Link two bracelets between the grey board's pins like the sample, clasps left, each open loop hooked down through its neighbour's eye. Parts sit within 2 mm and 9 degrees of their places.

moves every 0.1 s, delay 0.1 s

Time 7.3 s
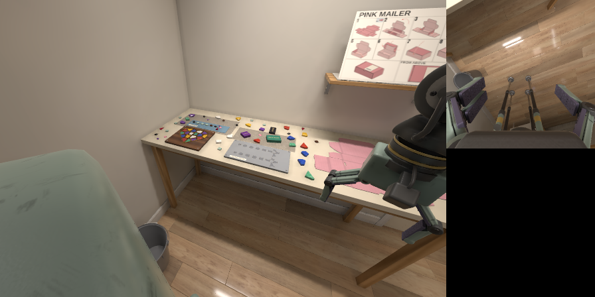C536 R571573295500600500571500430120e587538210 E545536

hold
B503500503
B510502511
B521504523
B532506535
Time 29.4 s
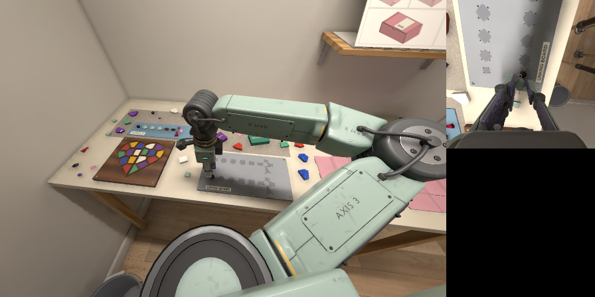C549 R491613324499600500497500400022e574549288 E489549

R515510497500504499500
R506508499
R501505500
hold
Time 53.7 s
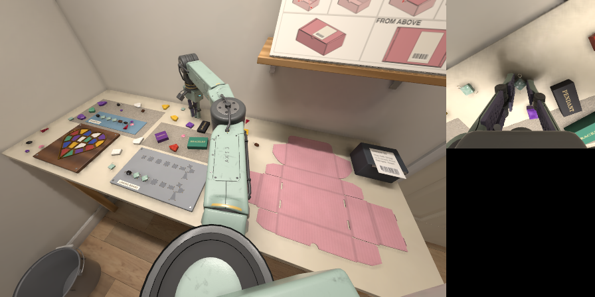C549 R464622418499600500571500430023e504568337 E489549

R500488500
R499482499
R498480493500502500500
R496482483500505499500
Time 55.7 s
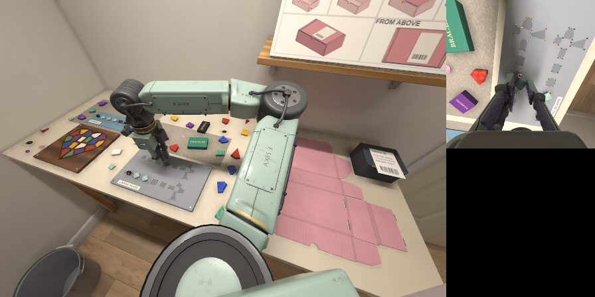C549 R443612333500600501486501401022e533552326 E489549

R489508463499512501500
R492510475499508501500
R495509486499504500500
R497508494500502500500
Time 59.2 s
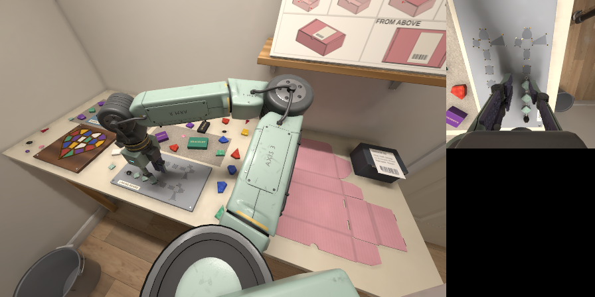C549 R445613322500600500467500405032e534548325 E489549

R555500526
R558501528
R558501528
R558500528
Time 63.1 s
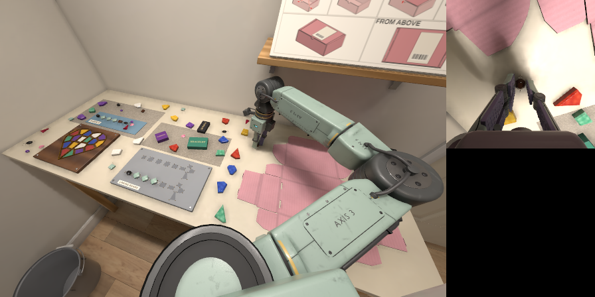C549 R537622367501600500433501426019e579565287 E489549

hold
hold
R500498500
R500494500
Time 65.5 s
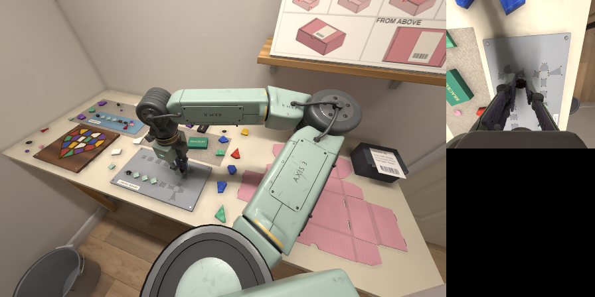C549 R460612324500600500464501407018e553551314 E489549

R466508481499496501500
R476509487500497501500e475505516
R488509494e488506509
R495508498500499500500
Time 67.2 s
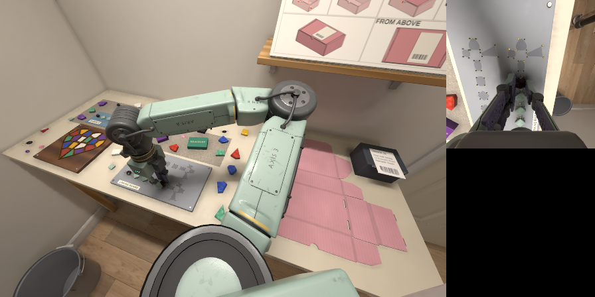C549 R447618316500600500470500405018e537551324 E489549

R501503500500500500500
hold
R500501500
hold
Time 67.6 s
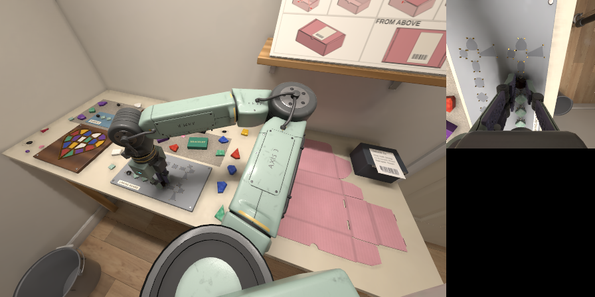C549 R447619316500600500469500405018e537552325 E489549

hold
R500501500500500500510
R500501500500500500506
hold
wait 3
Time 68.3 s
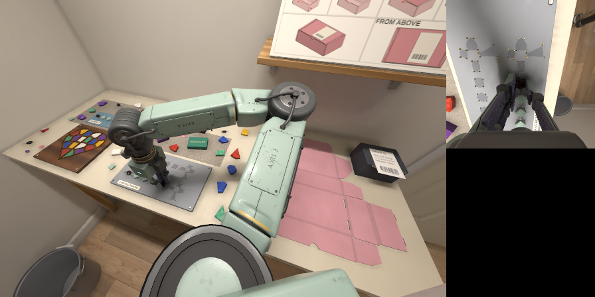C549 R447620316500600500469500405020e537552325 E489549

hold
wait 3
R500497500
R500493500
R501489501
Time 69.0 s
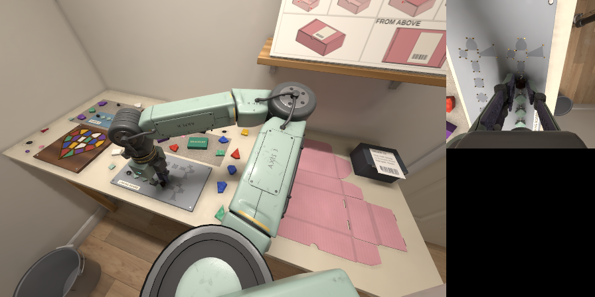C549 R447619316500600500469500405024e537552325 E489549

R502486503
R507487510500499500500
R514489518500498500500
R523493529500496500500
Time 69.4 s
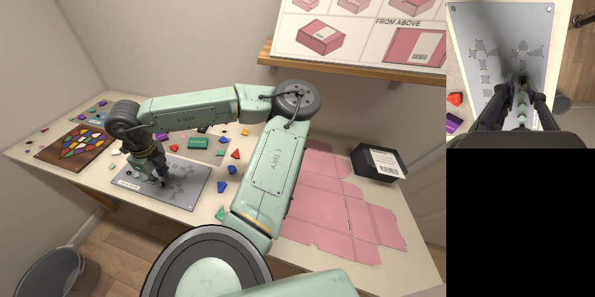C549 R448614318500600500470500405024e539550323 E489549

R529497538500495500500
R534500545500494500500
R535500547500494500500
R535500546500494499500
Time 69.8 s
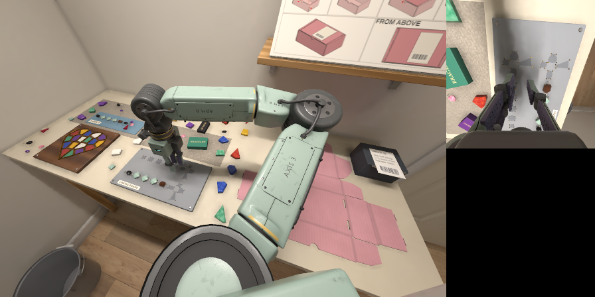C549 R459612333499600500476500403024e549554318 E489549

R536500547501494499500
R535500546501494500500
R536501547501494500500
R536503547501494499500
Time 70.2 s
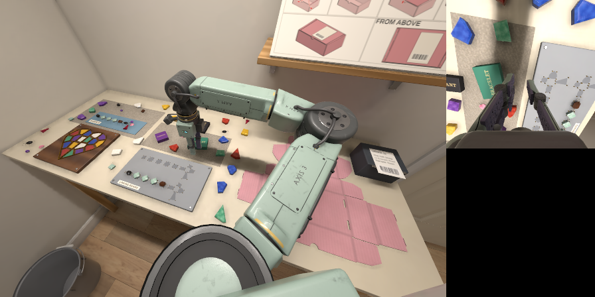C549 R474612352499600500485499401024e556558314 E489549

R536506547501494499500
R535508547501494500500
R535509547501494500500
R532507543501494499500
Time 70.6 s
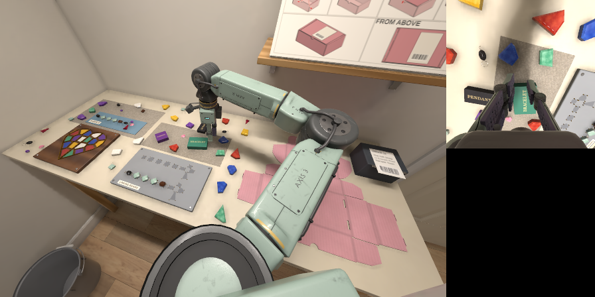C549 R489614372499600500493500400024e557561313 E489549

R527503537501495499500
R518501525
R511501516501498500500
R504502508
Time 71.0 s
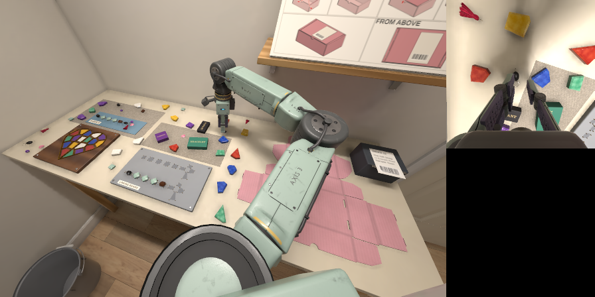C549 R500616387500600499500499400024e555563316 E489549

R501503503
R499503501
hold
hold
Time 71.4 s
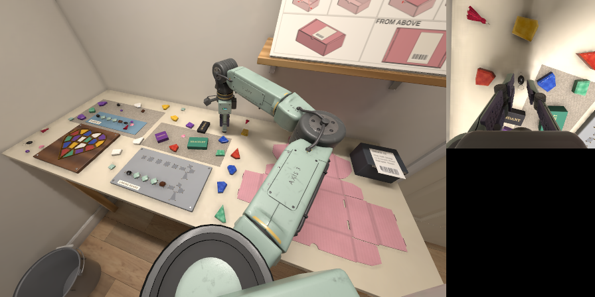C549 R501618389500600500501500400024e555564316 E489549

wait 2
R500502499
R500504499500501499500
R500508499500502499500
R499509500
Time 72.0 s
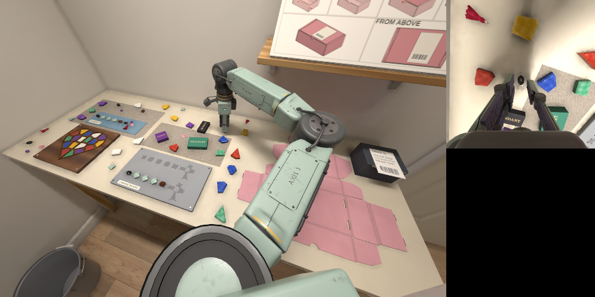C549 R501618389500600500500500400024e555564316 E489549

R500510500
R500509500
R500506500
R500503500
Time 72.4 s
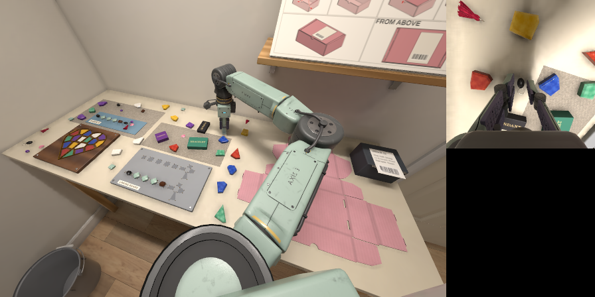C549 R501622389501600500499500400024e555566316 E489549

hold
hold
hold
R500500500500500500486
hold
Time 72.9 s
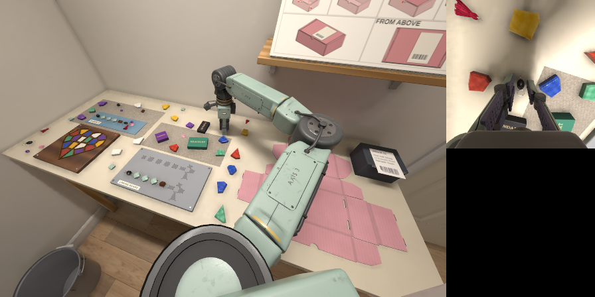C549 R501623389501600500499500400024e555566316 E489549

hold
hold
hold
hold
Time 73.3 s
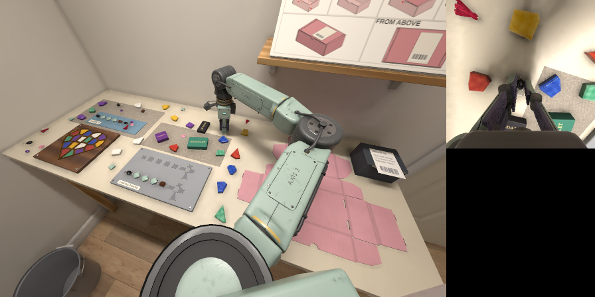C549 R501623389501600500499500400014e555566316 E489549

R500498500
R500494500
R500488500
R500482499
R497484495499495500500
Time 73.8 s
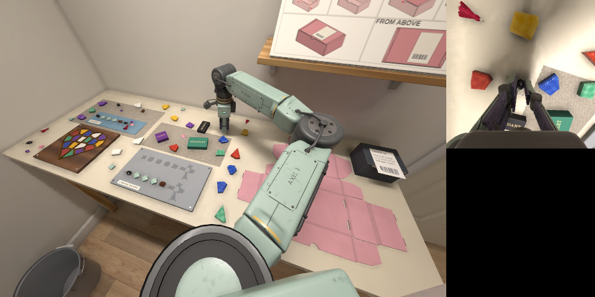C549 R501621389500600500499500400014e555565316 E489549

R493490489499488500500
R488497481500478500500
R483500472500469500500
R479498466500464500500e508506494
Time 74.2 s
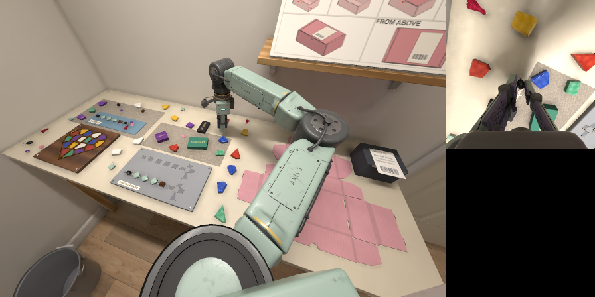C549 R498616384501600500516500401014e556563315 E489549

R477494463499460500500e506504495
R476491462499458500500
R475491461499458500500
R476494462499458500500
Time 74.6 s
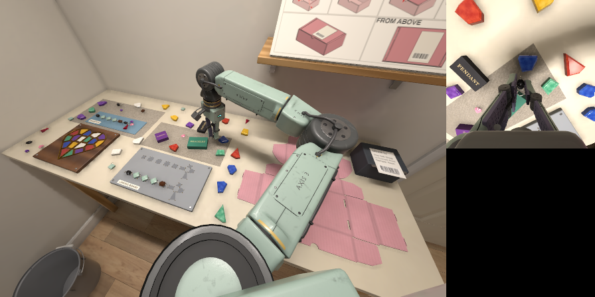C549 R489614370501600501566500425014e559564313 E489549

R476497462499458500500
R476500462499458500500
R476500461499458500500
R475500461499458500500e496502505
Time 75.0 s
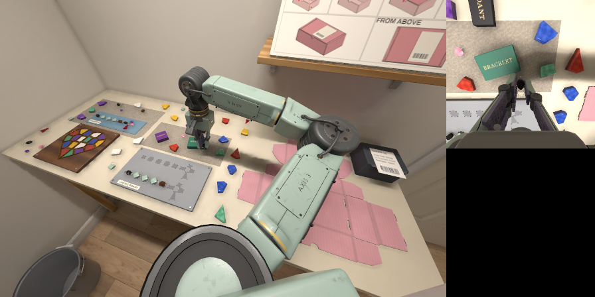C549 R480612354500600501597500475014e559564312 E489549

R476500463499459500500e494490504
R476500463499459500500e491490506
R476500462499458500500e489497509
R476500461499458500500e486505513
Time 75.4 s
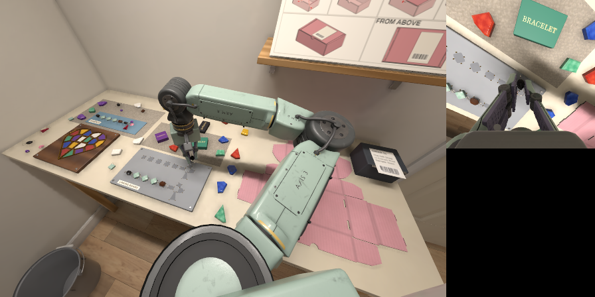C549 R470612338500600501594499535014e557563315 E489549

R476501461499458500500
R477502464499461500500
R479505468499464500500
R484508475500472500500
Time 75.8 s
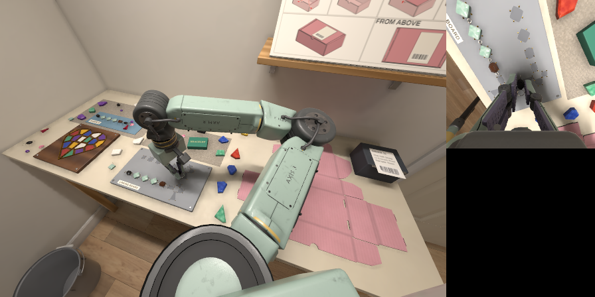C549 R460613322500600500558500582014e550565320 E489549

R490511484500482500500
R494511490499489500500
R498508496
R500505500
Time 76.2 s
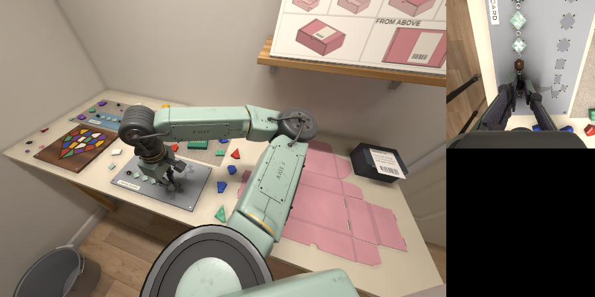C549 R455617314500600500531500595014e544568324 E489549

hold
hold
R500500500
hold
hold
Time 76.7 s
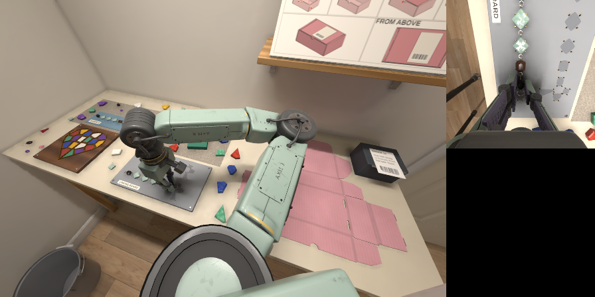C549 R455618314500600500530500595014e544569324 E489549

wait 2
R499501500501502501500
R499502499501503501500
R499503499
R500504500500501500500
R500504500
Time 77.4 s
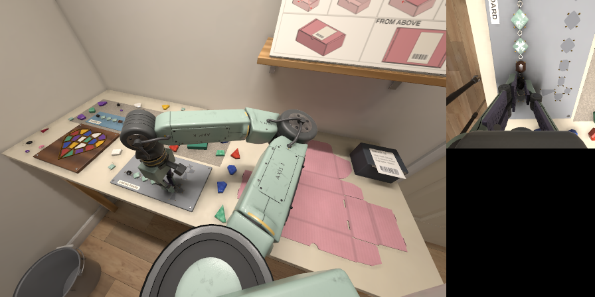C549 R455619313500600501533499595014e544569324 E489549

R500503500
hold
hold
R500501500500500500512
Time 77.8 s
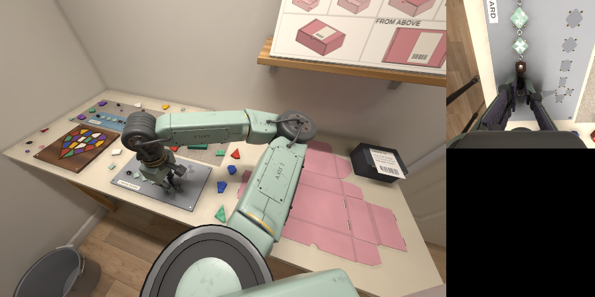C549 R455620313500600501533500594014e544569324 E489549

hold
hold
hold
hold
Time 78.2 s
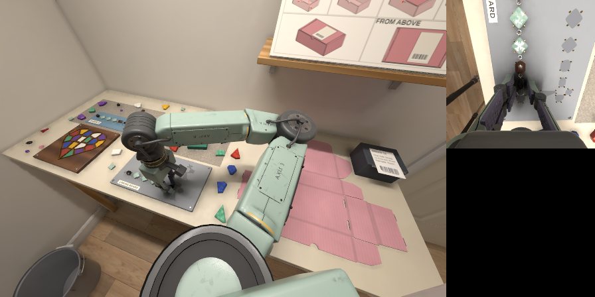C549 R455620313500600501533499594025e544569324 E489549

hold
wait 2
R500497500
R500493500
R500489501
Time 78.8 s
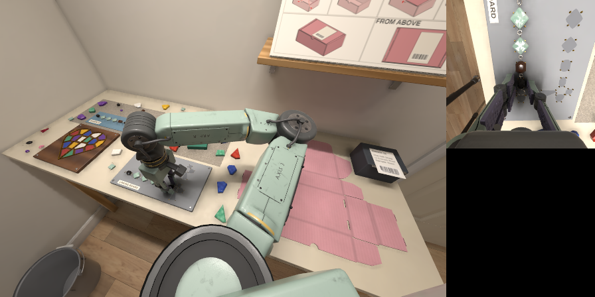C549 R455619313500600501533500594025e544569324 E489549

R502486503500501500500
R508486510500505500500
R516488519500509500500
R525493530500513501500
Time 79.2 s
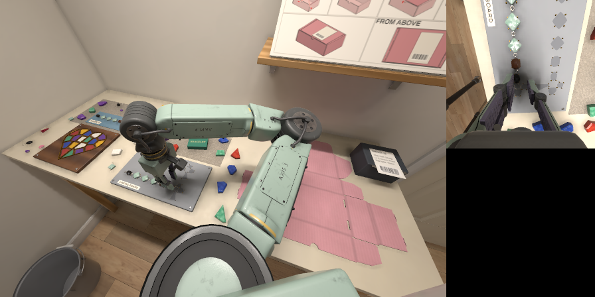C549 R457614316500600501537500593026e546567323 E489549

R531497540500517501500
R537499546500520501500
R539500548501522500500
R539500548501522500500
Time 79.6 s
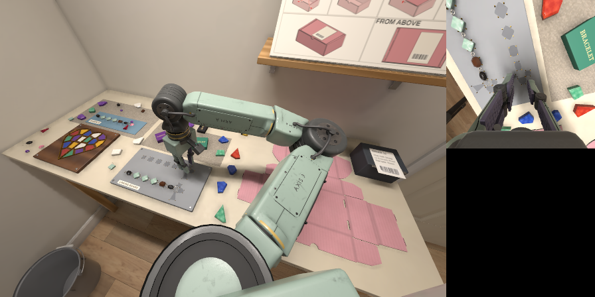C549 R470612333498600500559501581026e557569315 E489549

R540500549501522500500
R540501549502522500500
R540501549502522500500
R539503549502522500500
